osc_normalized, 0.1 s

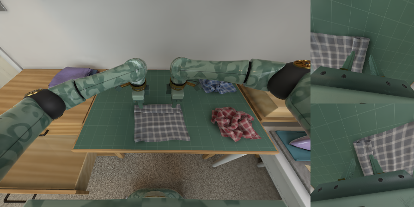R 537 -93 864, 7 1 -100, -100 1 -7, 42. L 534 71 861, 8 0 -100, 100 -1 8, 42. Base. Head 0 52. Camera 159 0 1323, 62 0 -78, 0 -100 0

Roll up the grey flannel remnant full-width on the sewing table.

[0.000, 0.000, 0.000, 0.000, 0.000, 0.000, 0.23, 0.000, 0.000, 0.000, 0.000, 0.005, -0.001, 0.23, 0.000, 0.000, 0.000, 0.000, 0.000]
